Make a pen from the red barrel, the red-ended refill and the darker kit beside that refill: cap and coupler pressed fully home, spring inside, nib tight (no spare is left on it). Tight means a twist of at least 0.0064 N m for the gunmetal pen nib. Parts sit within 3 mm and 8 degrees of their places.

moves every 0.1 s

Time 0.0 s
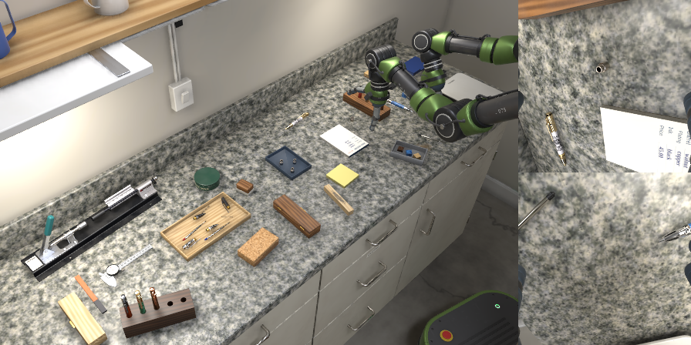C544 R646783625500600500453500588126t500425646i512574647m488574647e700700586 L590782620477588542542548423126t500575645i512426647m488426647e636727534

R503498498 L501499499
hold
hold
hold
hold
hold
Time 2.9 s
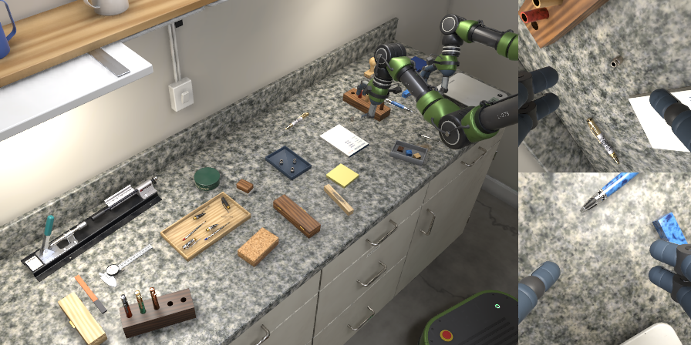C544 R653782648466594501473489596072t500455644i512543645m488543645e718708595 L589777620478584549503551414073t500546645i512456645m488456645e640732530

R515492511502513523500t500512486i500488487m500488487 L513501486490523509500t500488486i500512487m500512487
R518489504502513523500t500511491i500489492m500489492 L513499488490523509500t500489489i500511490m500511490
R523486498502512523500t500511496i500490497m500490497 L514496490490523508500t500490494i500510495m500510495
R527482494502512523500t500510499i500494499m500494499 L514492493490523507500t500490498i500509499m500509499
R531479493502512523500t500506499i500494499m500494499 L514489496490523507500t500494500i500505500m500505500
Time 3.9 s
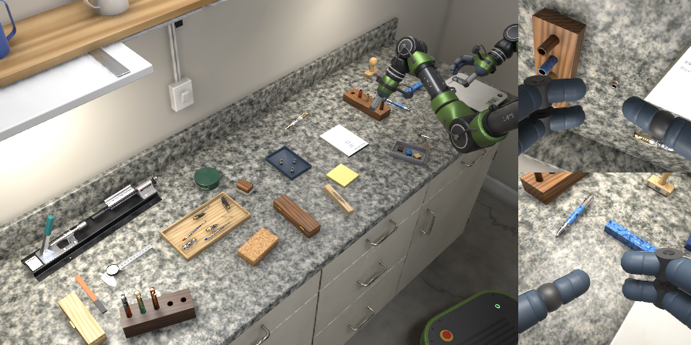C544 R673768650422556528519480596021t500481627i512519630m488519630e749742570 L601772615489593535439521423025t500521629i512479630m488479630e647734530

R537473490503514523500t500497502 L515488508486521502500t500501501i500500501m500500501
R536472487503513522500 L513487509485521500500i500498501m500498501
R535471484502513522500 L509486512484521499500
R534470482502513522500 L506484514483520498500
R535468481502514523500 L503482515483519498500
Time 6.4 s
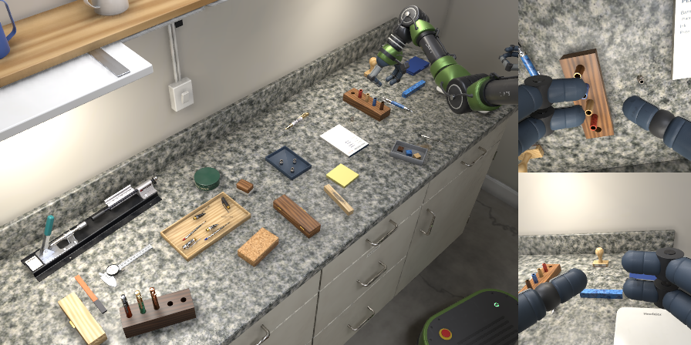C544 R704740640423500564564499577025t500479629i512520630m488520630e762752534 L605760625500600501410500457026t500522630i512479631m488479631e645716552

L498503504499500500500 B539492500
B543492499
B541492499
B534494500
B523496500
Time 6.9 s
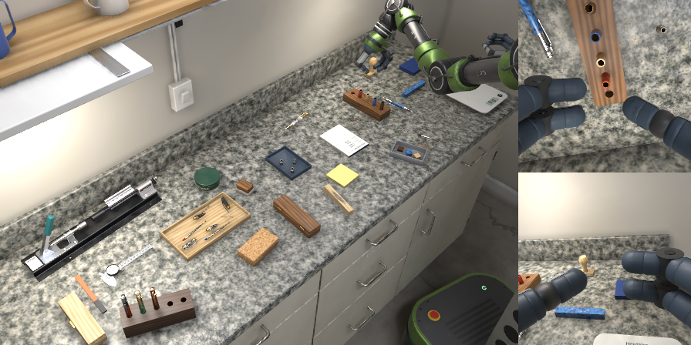C544 R697742664423501564564500577025t500479629i512520630m488520630e756752554 L598762648500600499410500457026t500522630i512479631m488479631e639716572

hold
hold
hold
hold
hold
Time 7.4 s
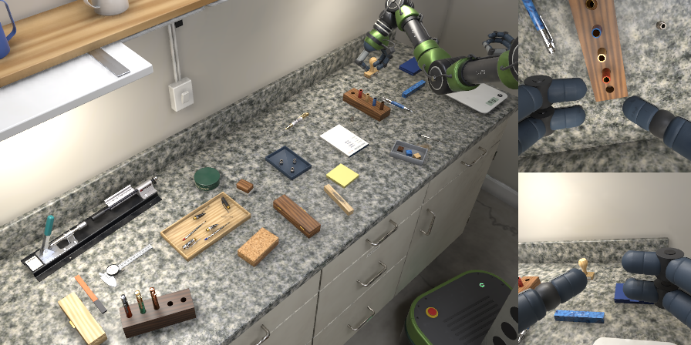C544 R697740662423500564564499577025t500479629i512520630m488520630e756752556 L598760647500600500410500457026t500522630i512479631m488479631e638717573

hold
hold
hold
hold
hold
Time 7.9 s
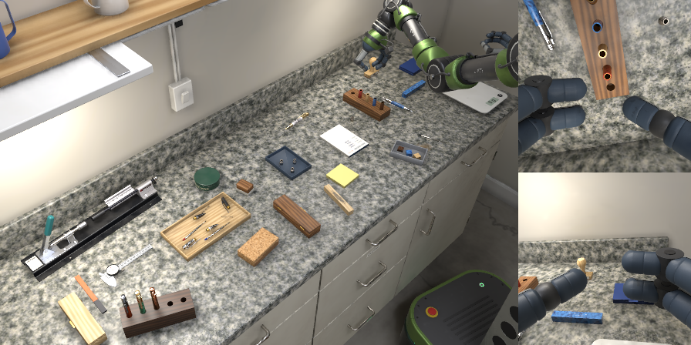C544 R696741664423500564564500577025t500479629i512520630m488520630e756752556 L598761649500600500410500457026t500522630i512479631m488479631e638716574

hold
hold
R499500500
hold
hold
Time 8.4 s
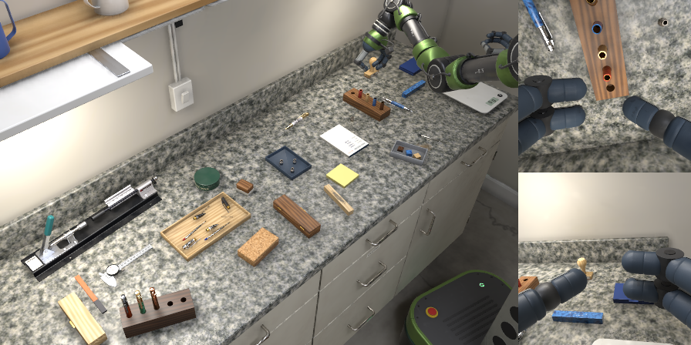C544 R696741664423500564564500577025t500479629i512520630m488520630e756752556 L598761649500600500410500457026t500522630i512479631m488479631e638716574

R501498498
Re500506503 L501498498e499504502
Re500512504 Le499508503
Re500518505 Le499513504
Re500522506 Le498516505
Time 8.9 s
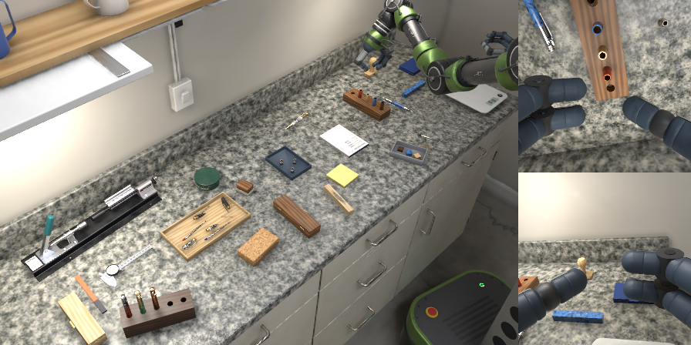C544 R697741664423500564564500577025t500479629i512520630m488520630e756754556 L598761649500600500410500457026t500522630i512479631m488479631e638719574

Re500524507 Le498518505
Re499526507 Le498518505
Re499525508 L500499498e498517505
Re499523508 Le498515505
Re499519507 L500500498e498512505
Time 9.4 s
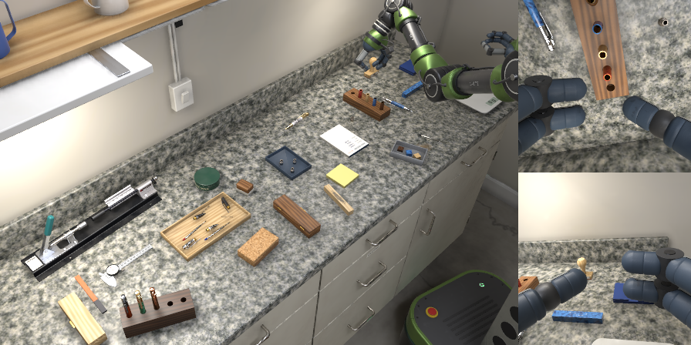C544 R697741664423500564564500577025t500479629i512520630m488520630e755764559 L598761649500600500410500457026t500522630i512479631m488479631e637726576

R500500498 Le498509504
hold
hold
R500499499
hold
hold
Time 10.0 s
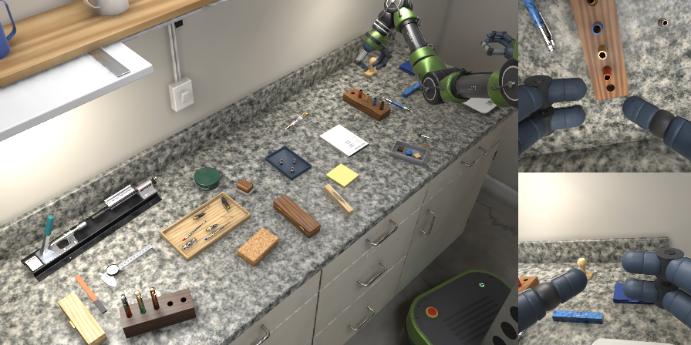C544 R697741664423500564564500577025t500479629i512520630m488520630e755768560 L598761649500600500410500457026t500522630i512479631m488479631e637729576

L499503499499500502500
L498506500498501505500
L497510501497502511500
L497513502496503516500
L498514503494503520500
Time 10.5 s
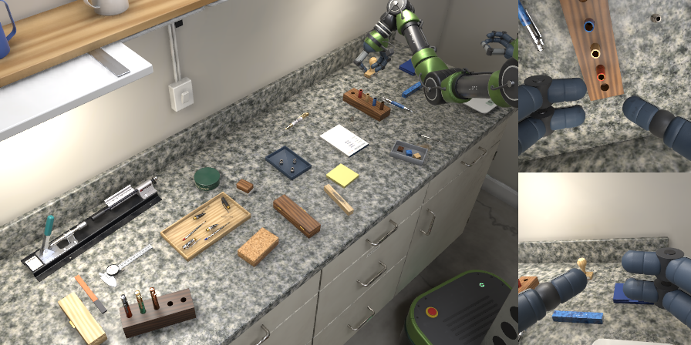C544 R697741664423500564564500577025t500479629i512520630m488520630e755768560 L597763649491600497409491459026t500522630i512479631m488479631e639729577

L501512505494502521500
L507508508494502519500
L511504511495501516500
L510505511498499507500
L507508510501498498500
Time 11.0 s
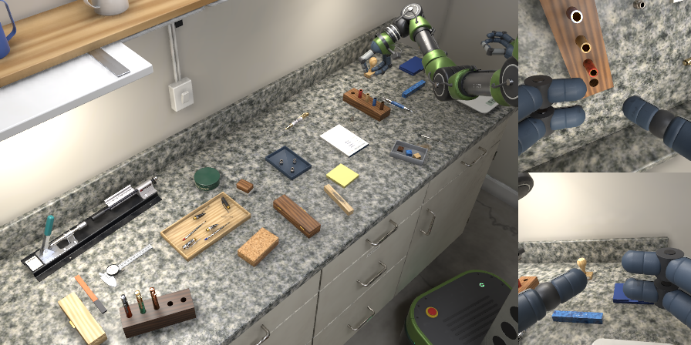C544 R697741664423500564564500577025t500479629i512520630m488520630e755768560 L599767653468594491413467462026t500522630i512479631m488479631e646727579

L498514504503498489500
L490518499505498483500
L484521494507498480500
L483520493508498479500
L485516493507499482500
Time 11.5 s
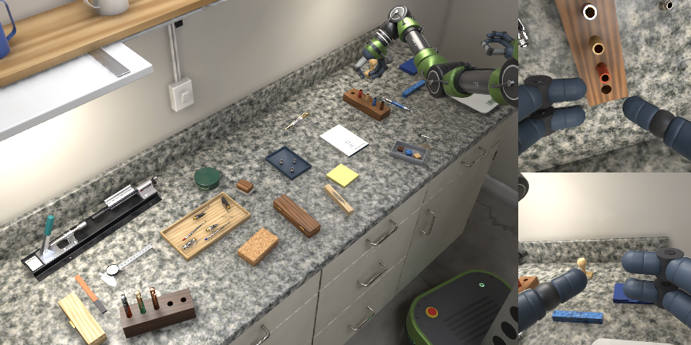C544 R697741664423500564564500577025t500479629i512520630m488520630e755768560 L596774654488599495410487458026t500522630i512479631m488479631e640726579

L489511495505499487500
L493506496503500492500
hold
hold
hold
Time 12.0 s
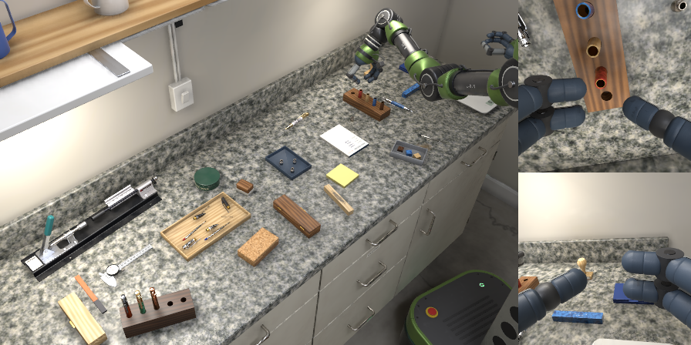C544 R697741664423500564564500577025t500479629i512520630m488520630e755768560 L593777653500600500409500457026t500522630i512479631m488479631e635726578

hold
L500506500
L499513501
L498522503
L498527504
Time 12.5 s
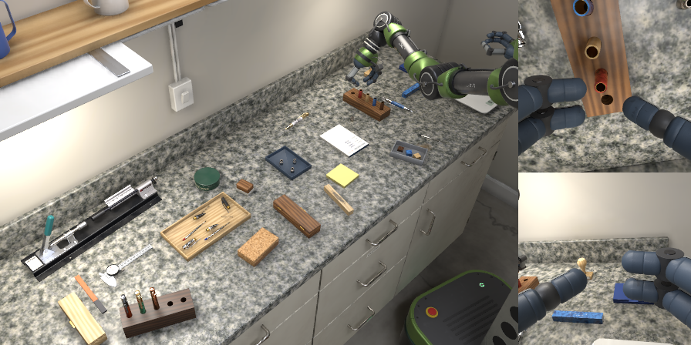C544 R697741664423500564564500577025t500479629i512520630m488520630e755768560 L593781654500600500409500458026t500522630i512479631m488479631e635725578

L498527503
L499523501
L500518500
L500514499
L500509499
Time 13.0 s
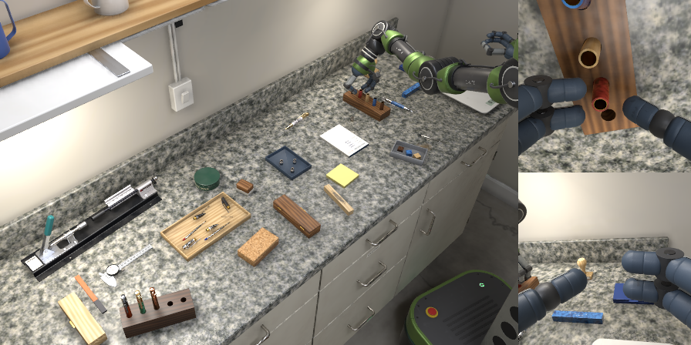C544 R697741664423500564564500577025t500479629i512520630m488520630e755768560 L593790655500600500409500457026t500522630i512479631m488479631e634722580

hold
L500501498
hold
hold
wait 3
Lt500495500i500505500m500505500
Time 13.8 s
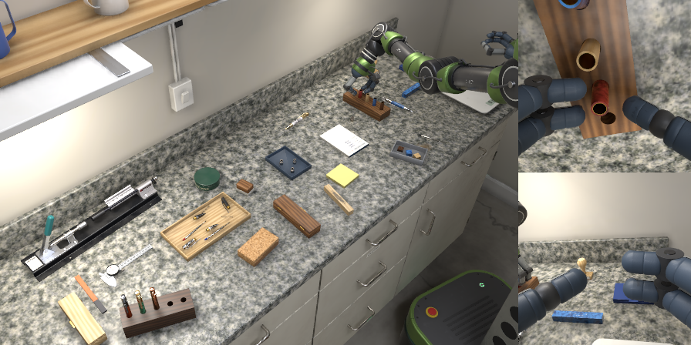C544 R697741664423500564564500577025t500479629i512520630m488520630e755768560 L592791655500600500409500457026t500522630i512479631m488479631e634722580

hold
Lt500495500i500505500m500505500
Lt500495500i500505500m500505500
Lt500495500i500505500m500505500
Lt500495500i500505500m500505500
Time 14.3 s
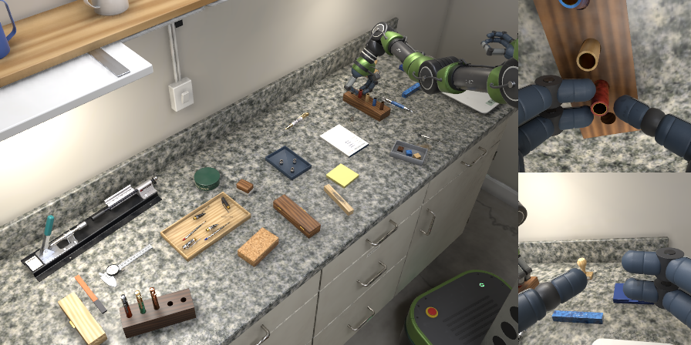C544 R697741664423500564564500577025t500479629i512520630m488520630e755768560 L592791655500600500409500457012t500514630i512486631m488486631e634722580

Lt500495500i500505500m500505500
Lt500495500i500505500m500505500
Lt500497500i500502500m500505500
Lt500501500i500499500m500505500
Lt500498499i500501499m500501499
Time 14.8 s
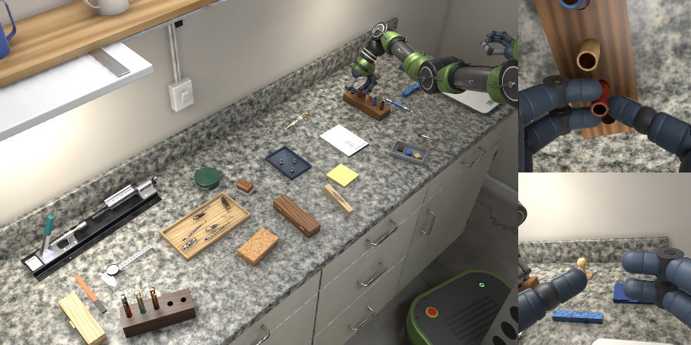C544 R697741664423500564564500577025t500479629i512520630m488520630e755768560 L592791655500600500409500457003t500511630i512489631m488492631e634722580

Lt500496497i500504498
Lt500495497m500500499
Lt500496498m500501499
Lm500502499
hold
